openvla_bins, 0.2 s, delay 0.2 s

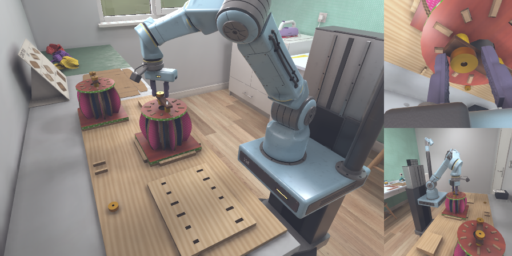R -128 -124 825, 0 85 53, 96 15 -24, 35. Base. Camera 540, 0 -85 -53

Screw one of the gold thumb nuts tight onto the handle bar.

131 131 124 128 52 81 122 128 128 128
